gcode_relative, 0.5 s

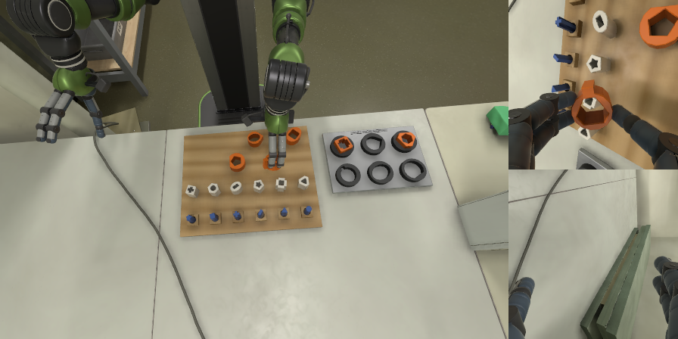R 460 -317 255, 82 -21 -53, 51 -13 85, 126, tips 0 -75 146, 12 74 147, -12 74 147. L 503 134 118, 55 -10 -83, -84 -4 -55, 35, tips 0 27 144, 12 -26 146, -12 -26 146. Base. Camera 771 99 742, -36 -3 -93, 7 100 -6

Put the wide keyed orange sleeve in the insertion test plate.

T2 G91 G1 X6.2 Y38.3 Z-0.7 A11.5 B0.8 C-16.8 S20.3
